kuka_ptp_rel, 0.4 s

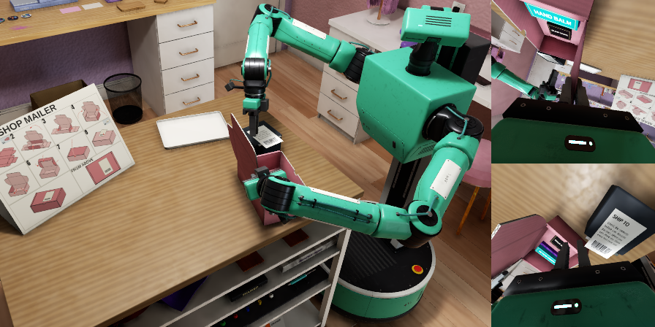R joints 116 39 -105 101 -68 71 -78, 595 -122 999, 10 26 -96, -66 -70 -26, 16. L joints 82 32 -66 64 132 -84 122, 704 112 1026, -19 -85 -49, 98 -13 -16, 8. Torso joints 516. Base. Camera 1169 931 1864, -35 -68 -64, -90 44 3

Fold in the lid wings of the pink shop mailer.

R: PTP_REL {A1 -3.60, A2 3.82, A3 2.58, A4 -6.57, A5 9.27, A6 0.28, A7 1.44}
R: GRIP(10.3)
L: GRIP(5.6)
